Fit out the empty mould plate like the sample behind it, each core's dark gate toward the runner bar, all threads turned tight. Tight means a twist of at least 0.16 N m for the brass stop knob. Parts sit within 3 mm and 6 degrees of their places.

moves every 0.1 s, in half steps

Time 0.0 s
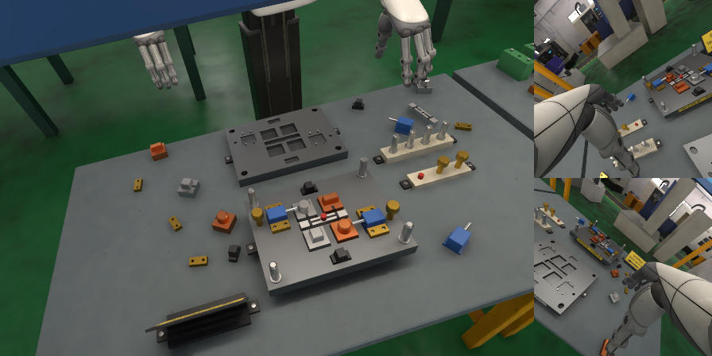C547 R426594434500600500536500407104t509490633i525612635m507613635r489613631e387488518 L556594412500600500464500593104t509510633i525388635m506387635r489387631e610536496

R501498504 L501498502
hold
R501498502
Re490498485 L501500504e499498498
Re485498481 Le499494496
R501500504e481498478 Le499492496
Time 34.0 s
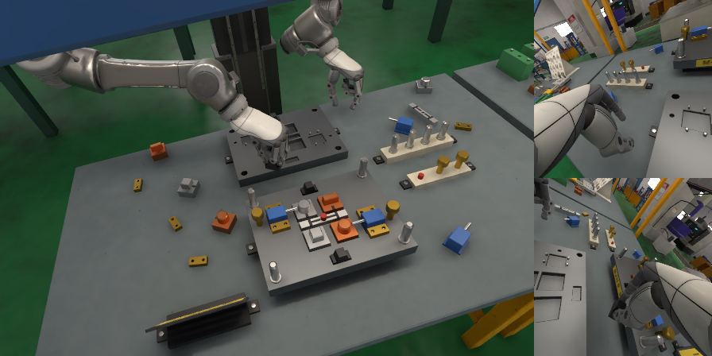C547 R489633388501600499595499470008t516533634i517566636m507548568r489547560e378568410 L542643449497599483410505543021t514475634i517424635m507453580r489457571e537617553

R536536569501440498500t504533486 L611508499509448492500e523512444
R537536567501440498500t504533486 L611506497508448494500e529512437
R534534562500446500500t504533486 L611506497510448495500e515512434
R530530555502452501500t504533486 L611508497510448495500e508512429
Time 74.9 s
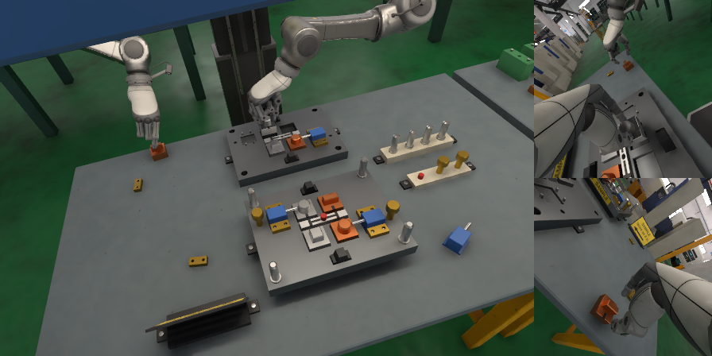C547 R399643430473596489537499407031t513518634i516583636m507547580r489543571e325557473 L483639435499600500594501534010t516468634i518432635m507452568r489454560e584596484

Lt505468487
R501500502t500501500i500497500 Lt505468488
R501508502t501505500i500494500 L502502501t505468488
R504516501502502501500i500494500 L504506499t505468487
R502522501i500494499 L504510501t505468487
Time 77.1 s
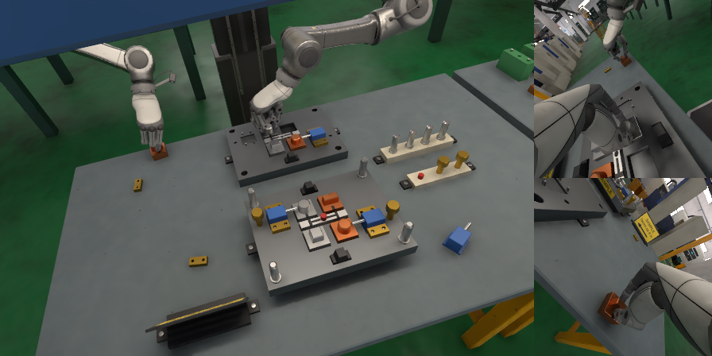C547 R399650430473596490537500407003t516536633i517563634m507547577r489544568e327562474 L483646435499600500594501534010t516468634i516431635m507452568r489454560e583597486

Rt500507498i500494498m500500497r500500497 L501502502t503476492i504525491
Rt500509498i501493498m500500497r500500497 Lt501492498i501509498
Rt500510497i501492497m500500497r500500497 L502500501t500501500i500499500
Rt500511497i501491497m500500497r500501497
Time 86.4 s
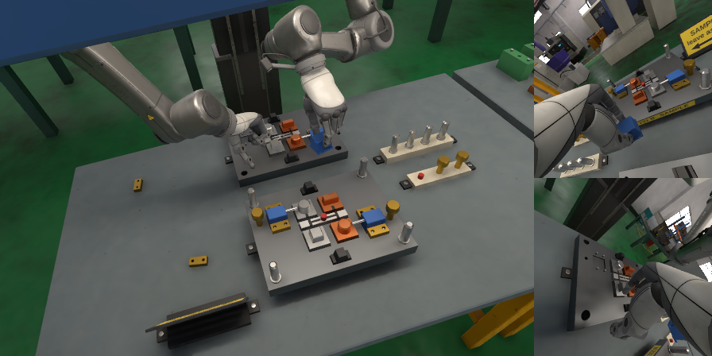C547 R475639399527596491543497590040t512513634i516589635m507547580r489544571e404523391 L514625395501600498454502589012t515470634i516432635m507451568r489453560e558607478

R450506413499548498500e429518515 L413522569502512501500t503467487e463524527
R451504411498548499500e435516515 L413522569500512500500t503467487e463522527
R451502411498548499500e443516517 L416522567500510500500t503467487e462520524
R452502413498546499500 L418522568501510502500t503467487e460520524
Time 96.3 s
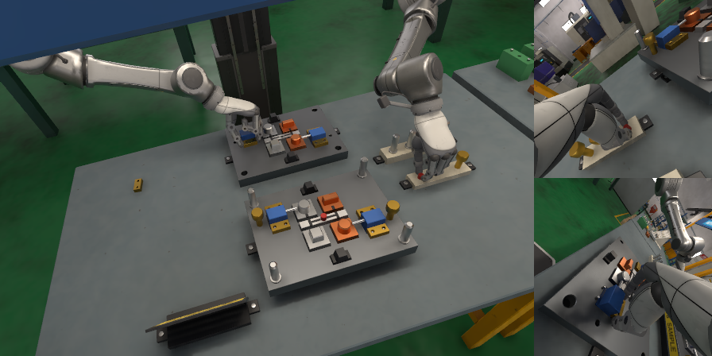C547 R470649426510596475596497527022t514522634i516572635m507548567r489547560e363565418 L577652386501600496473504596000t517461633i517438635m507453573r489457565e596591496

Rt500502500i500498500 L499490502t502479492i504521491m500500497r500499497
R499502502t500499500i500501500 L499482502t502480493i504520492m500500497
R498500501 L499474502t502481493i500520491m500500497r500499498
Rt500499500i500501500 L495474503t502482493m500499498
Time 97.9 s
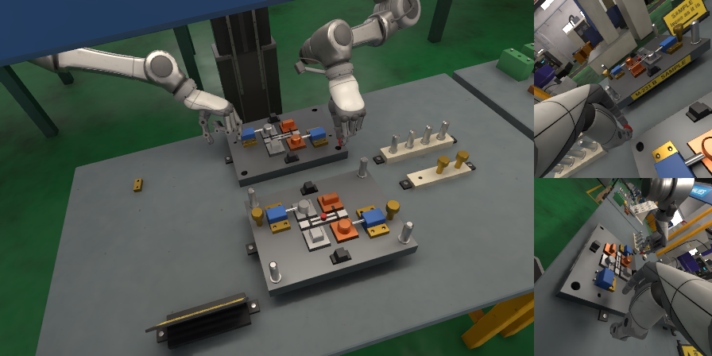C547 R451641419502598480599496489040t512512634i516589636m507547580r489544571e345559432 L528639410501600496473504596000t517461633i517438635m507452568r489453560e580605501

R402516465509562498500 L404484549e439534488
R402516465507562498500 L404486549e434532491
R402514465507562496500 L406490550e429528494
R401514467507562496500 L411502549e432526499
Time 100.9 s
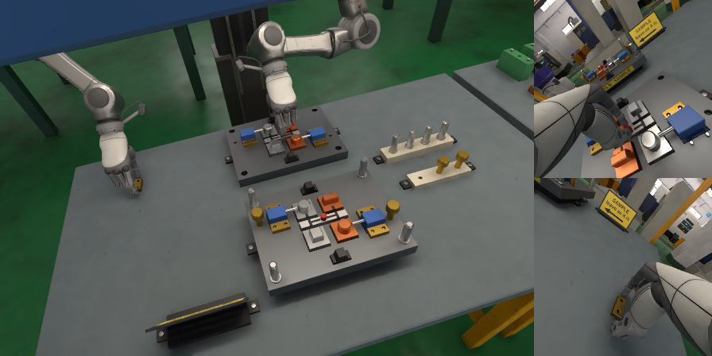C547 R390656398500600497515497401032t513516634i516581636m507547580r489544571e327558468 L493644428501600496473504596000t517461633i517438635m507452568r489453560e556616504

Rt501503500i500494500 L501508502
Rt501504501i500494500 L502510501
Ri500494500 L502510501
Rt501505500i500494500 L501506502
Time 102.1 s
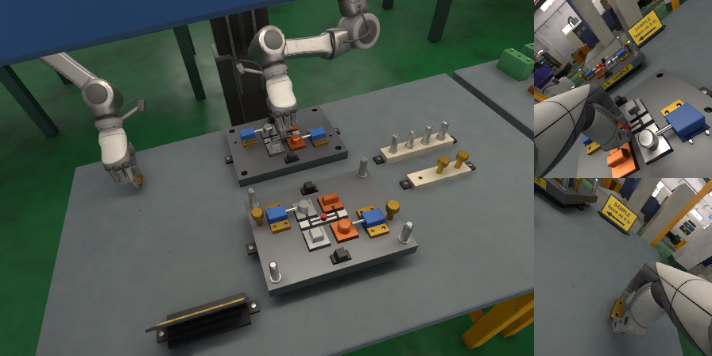C547 R392653399500600497519497402023t513519634i516569635m507547576r489544568e326555467 L493646428501600496473504596003t516463634i517437635m507452568r489453560e556616504

R543476523500472500500t503537489m500500497r500500497 Lt500500499i500499500
R552482530500466500500t503537489i506467485m500500497r500500497e501488484 L501496502t500502500i500497500
R559484532500464500500t503537489m500500497r500501497e503490476 L501486502t499507500i499493500m500501503r500502503
R561486532500462500500t503537489m500500497r500501497 L504474501t498511501i499489500m500501505r500503507
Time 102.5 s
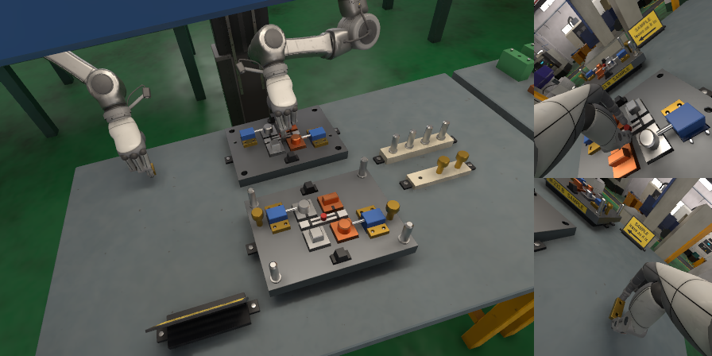C547 R403649405501600497541497409023t513519634i518569636m507547572r489544564e326553464 L493645428501600496473504596006t516465633i517433635m507452568r489453561e556616504

R560486530500462500500t503537489m500500497r500501497 L515464498m500503506r500503507e508494486
R559486532501462498500t504537489m500500497r500501498 L530460496m500500507r500502507e521490485
R561486532501462498500t504537489m500501498 L557470491502500501500e541484495
R561486532500462500500t504537489m500501498r500502499 L581480486t500501500m500500504r500500503e559478505
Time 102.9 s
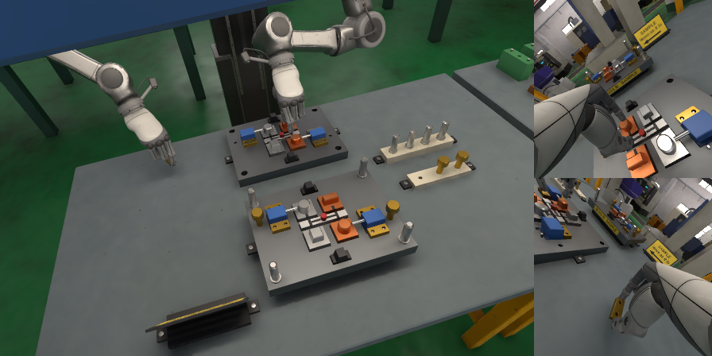C547 R416646411502600497566496425023t513520634i518569636m507548569r489545561e328552458 L499638427501600496473504596019t514474634i516424635m507453576r489457569e561614502

R561486532502462501500t504537489 L599488483m500500502e573472513
R561486532502462499500t504537489 L605490483m500500502r500500501e578468517
R560486530501462498500t504537489 L606490481502500501500m500499502e578462518
R559486532500462500500t504537489 L606490481e575458520
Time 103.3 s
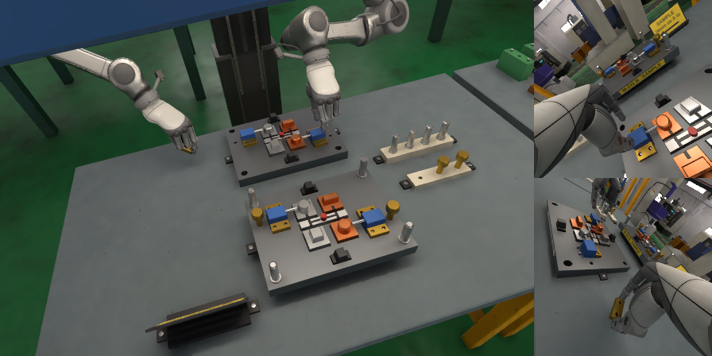C547 R427644417502600498582497443023t513520634i518569636m507548568r489547560e331552449 L519636423501600497473503596020t514475634i516424635m507454578r489457571e578607506

R559486532502462501500t504537489 L608490481e573454521
R561486532502462501500t504537489 L608490481m500500501e570452523
R561486532502462499500t504537489 L608490481502500501500e565448521
R559484532502462499500t504537489 L607492483e561446520
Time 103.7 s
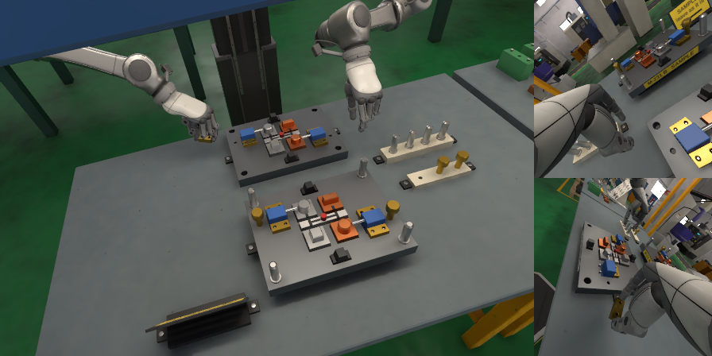C547 R442641425503600499596497473023t513520634i518569636m507548568r489547560e339552437 L545634418500600499473501596020t514475634i516424635m507453580r489457571e593597511

R559486532500462500500t504537489 L607492483e557444519
R559488532500462500500t504537489 L605494483501498498500
R559490532502462501500t505537489 L597496482
R558494529502462501500t505537489 L584500485500500500500
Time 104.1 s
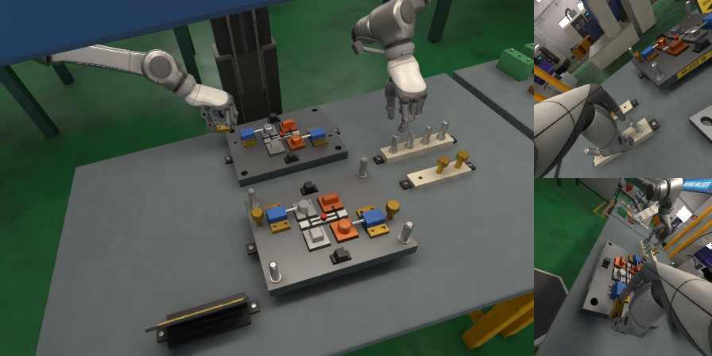C547 R455639432503600500600497501023t513520634i518569636m507548568r489547560e350551422 L567633414501600500473500596020t514475634i516424635m507453580r489457571e604586515

R554500528500466500500t505537489 L559500490
R547504526500470500500t505537489 L535498495
R532504520502478501500t505537489 L515498500
R519502512502488501500t505537489
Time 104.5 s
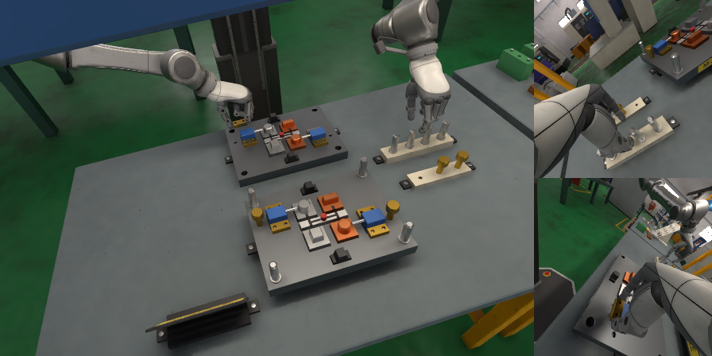C547 R465640437502600501597497524023t513520634i518569636m507548568r489547560e364551411 L577634412500600500473500596020t514475634i516424635m507453580r489457571e608581517

R508500507501494498500t505537489
Rt505537489
R498500501500500500500t505537489
Rt505537489
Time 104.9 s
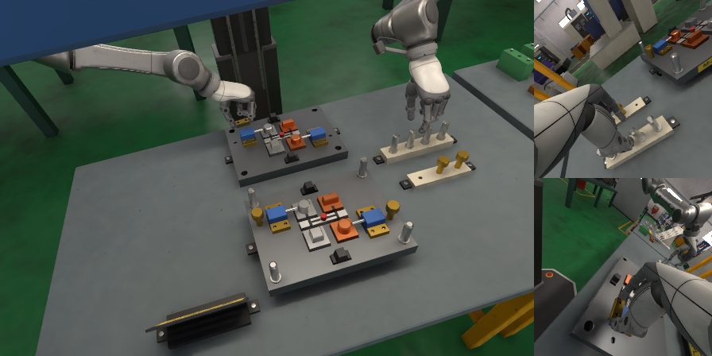C547 R466640437503600501596497527023t513520634i518569636m507548568r489547560e366551409 L577634412501600500473500596020t514475634i516424635m507453580r489457571e608582517

Rt505537489
Rt506537489
Rt506537489 L498498501
R498498501t506537489
L498498501
R498498501
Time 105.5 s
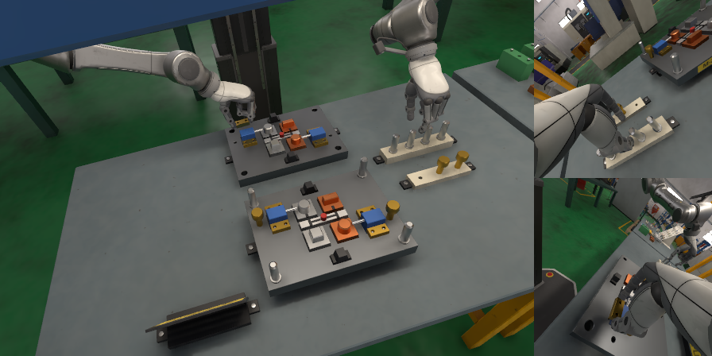C547 R466640437503600501596497526023t513520634i518569636m507548568r489547560e366551409 L576634412501600500473500596020t514475634i516424635m507453580r489457571e608582517

hold
hold
R506498500498506499500 L499510502t501497500i500503500
R511500499496512499500 L500520500t501495500i500505500
R506506500498510499500 L499528502
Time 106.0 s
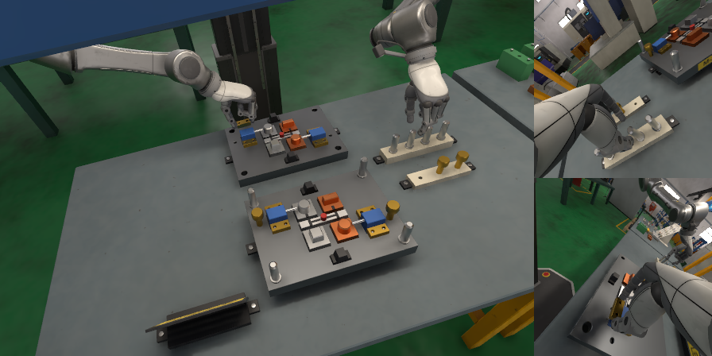C547 R467640437503600500597497522023t513520634i518569636m507548568r489547560e365554411 L577636412501600500473500596016t515472634i517426635m507453580r489457571e607583517

R502510501 L499532502499500502500t501496500i500505500
R499516502 L499526502t501497500i500505500
R499518504 L499514502500500500500t501497500i500505500
R499516504 L499506502t500497500i500505500
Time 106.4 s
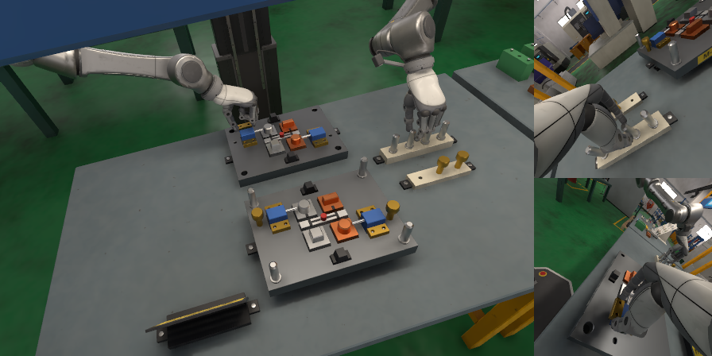C547 R468644437503600500598497521023t513520634i518569636m507548568r489547560e365557412 L577642412500600500473500596009t516468634i517432636m507453580r489457571e605585518

R498512501 Lt500497500i500505500
R498510499 Lt500497500i500505500
R499510502 Lt501496500i501506500
R499512502 Lt500501500i500502500
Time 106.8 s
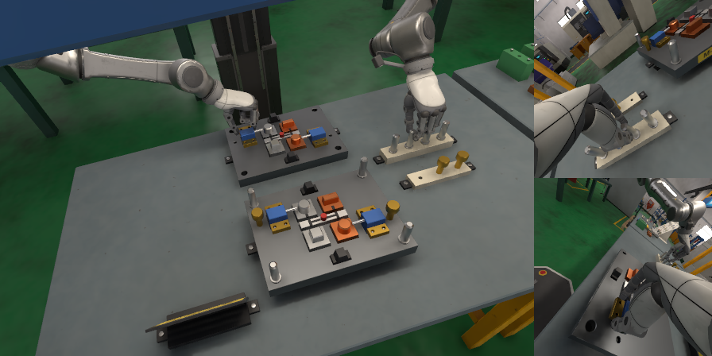C547 R468647437503600500598497521023t513520634i518569636m507548568r489547560e365559413 L577642412500600500473500596005t516465634i517436636m507453580r489457571e605585518

R499514502 Lt501488496i502513495m500500499r500500499
R499510502 Lt502476491i504524489m500500496r500500497
Lt504466485i507531483
Lt504468486m500500496r500500497
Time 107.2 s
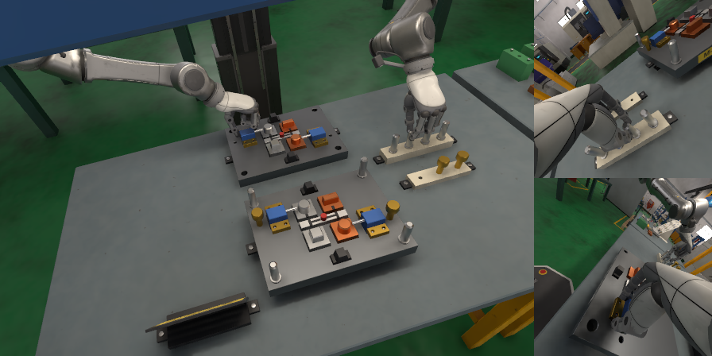C547 R468649437503600500598497521023t513520634i518569636m507548568r489547560e366560414 L577642412500600500473500596001t516463633i526440635m507453577r489457569e605585518

Lt504469486i497530483m500500497r500500497
Rt506528493i503474490 Lt503475490i502524489m500500497r500500497
R498500501t502510499i501491498 Lt503482494i503517494m500500497r500500497
R498498501t500499500i499500500 L499496502t503481494i502518493m500500497r500499497
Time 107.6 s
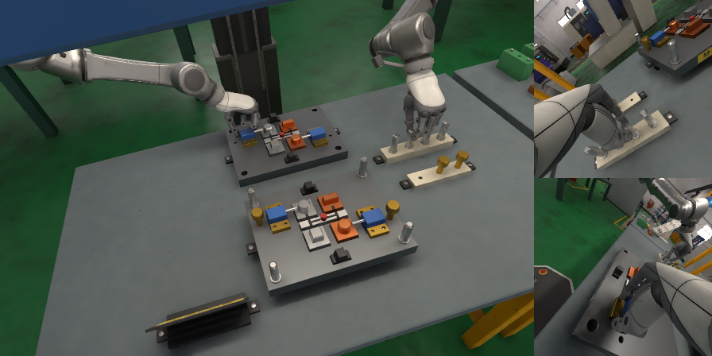C547 R468649437503600500598497521023t513520634i519569636m507548568r489547560e366560413 L577642412500600500473500596002t516464634i519438635m507453573r490457565e605585518

Ri499500500 L498486501t503481493i502519492m500500497r500499497
Rt500499500i500500499 L498470501t503480493i503520491m500500497r500499497e511484491
R499498502i501500500 L492446500i504521491m500500497r500499498e519474485
R499496502t500498500i501502500 L484424499t503479492m500499498
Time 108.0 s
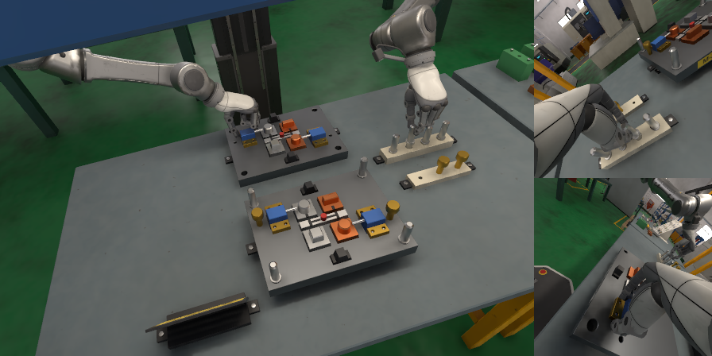C547 R468649437503600500598497521027t513517634i518572636m507548568r489547560e366560414 L576636412500600500473500596002t516464634i517438635m507453570r489455561e607582517

R498486501t499495500i500508500m500499504r500498503 L471416498t504476490i505524489m500499498r500498499
R498474501i499512499m500499506r500497507e501478490 L457422496t504473489i504528487m500499499
R494458500t500499500i498509500m499500507r500497507e498464487 L438444492t505470487i506530485
R487448496t500502500i498504500m499500507r500498507e491452487 L421472492t504469486i506531484
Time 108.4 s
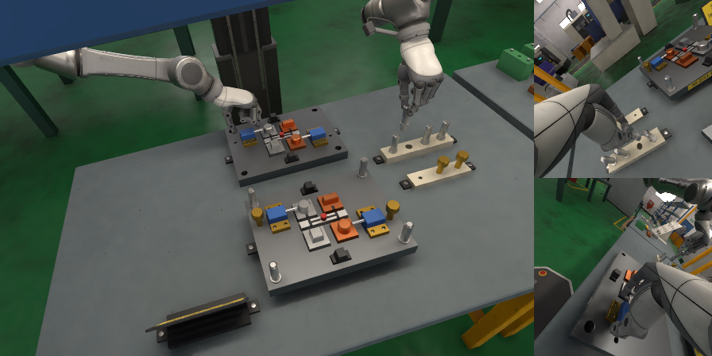C547 R467643436503600499598497521036t512513634i518582636m507547573r489544566e365556412 L567621410500600500473500596002t516463634i517438635m507452568r489454560e608580510

R468452487t501504500m499500506 L405494489t504469486
R448462477t501504500m500499505r500500503 L395504488t504469486
R430468469499500502500t501503500 L391508487t504470487
R417472463r500500501 L389508488t505470487e434542435
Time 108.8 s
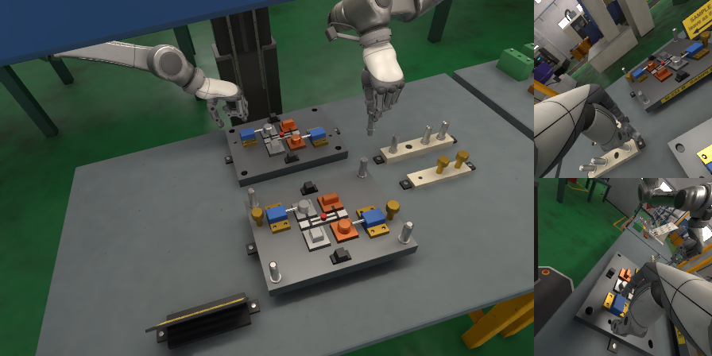C547 R457634431503600499598497521031t513517634i516583636m507547580r489543570e357541413 L545621407500600500473500596002t516463633i518438635m507452568r489454560e596591497

R412472458r500500501 L391508489t505470487e431536436
R411472455501500502500t500501500 L393510488t505469487e426536439
R412474458 L393510488t505469487e421532442
R418474460 L399508489498500499500t505470487e423526449
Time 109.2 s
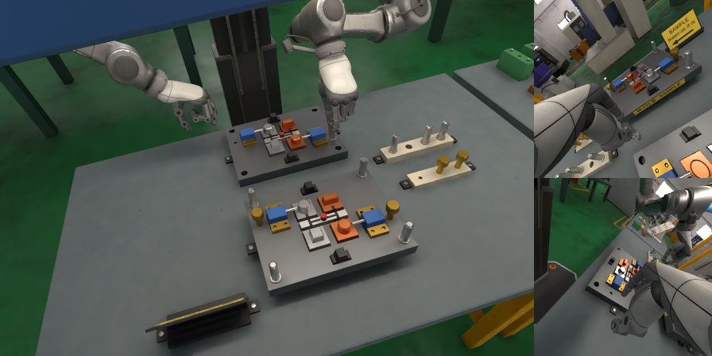C547 R438628422502600499598498521030t513519634i516583636m507547580r489543571e348520419 L521624404500600500473500596002t516463633i518438635m507452568r489454560e580599483

R440480470 L425506493t505470487i506532484e442516464
R463488483 L457504498t505470487e466508480
R476492489501500504500 L471500498t505470487
R478492489 L473500499t505470487
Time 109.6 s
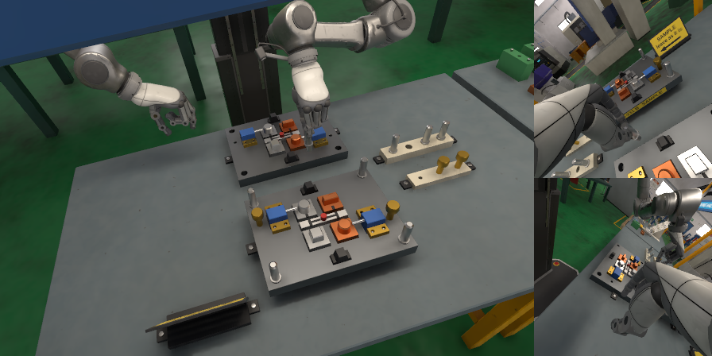C547 R427625416502600500598498520030t513519634i516583636m507547580r489543571e348508420 L509625402501600500473501596002t516463634i517438635m507452568r489454560e570601477

R478490489 L471502498t505469487
R482488484498500499500e499484504 L471502500t505469487
R474490488500500500500e485500516 L463502500t505470487
R452490486501500502500e481494524 L435508494t505470487
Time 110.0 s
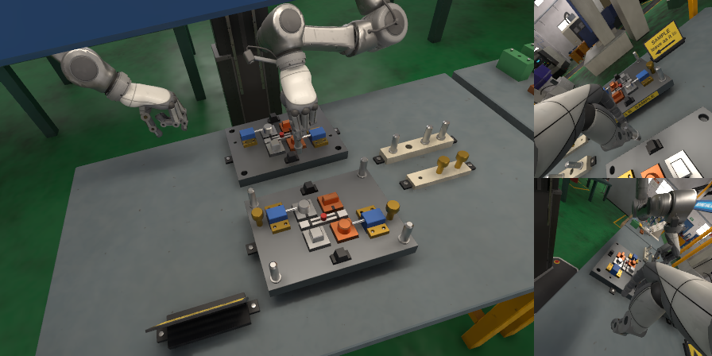C547 R422623413502600499598499520030t513519634i516583636m507547580r489543571e347504422 L502626402501600500473501596002t516463634i517438635m507452568r489454560e564602475

R441486481e482486526 L405512489t505470486
R456486481e486490521 L395516488498500501500t505469486
R474490488e495498509 L398520491t505469487
Re502498499 L409518492t505470487
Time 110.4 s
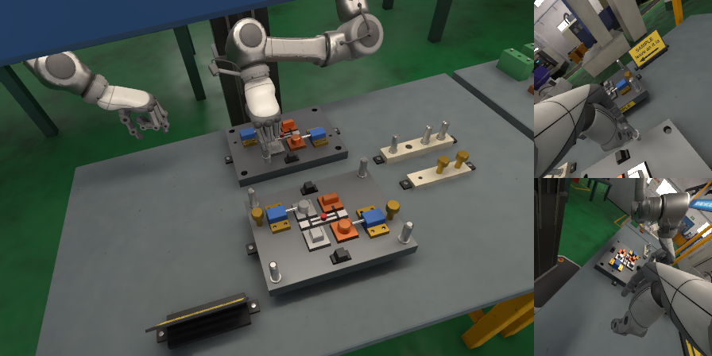C547 R412621409501600500598499520030t513519634i516583636m507547580r489543571e343502427 L480630399501600499473501596002t516463634i517438635m507452568r489454560e546604468

R502496501501500502500 L423514492t505470487
R503498503 L447510495t505470487
R501498502 L469506499t505470487
L487502502t505470487
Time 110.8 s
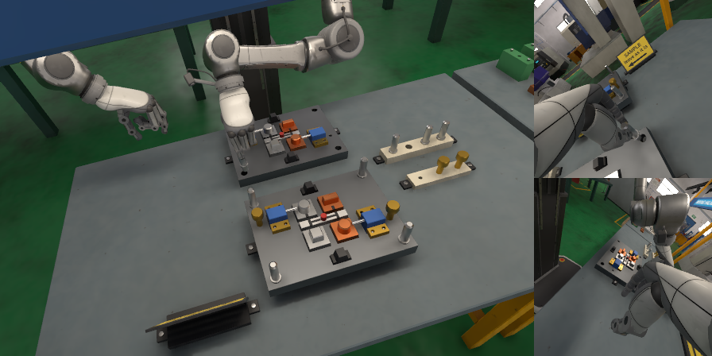C547 R412621409500600500598500520030t513519634i516583636m507547580r489543571e344501426 L467633397500600499472501596002t516463634i517438635m507452568r489454560e535604465

Lt505470487
Lt505470487
Lt505470487
Lt505470487
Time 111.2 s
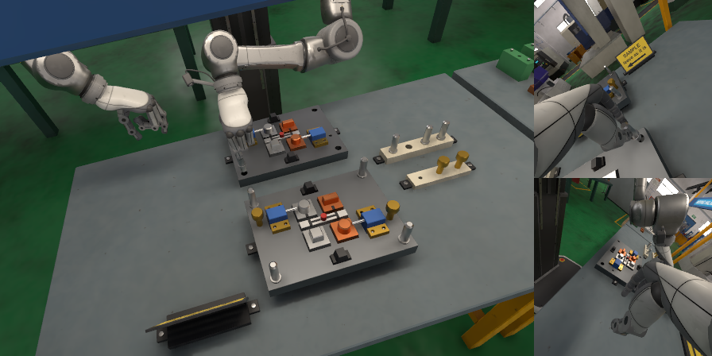C547 R412621409500600500598500520030t513519634i516583636m507547580r489543571e344501426 L466633397500600499473501596002t516463634i517438635m507452568r489454560e535604465

Lt505470487
L503496503t505470487
R503498505 Lt505470487
Lt505470487
Lt504470487
Lt504470487
Lt504470487
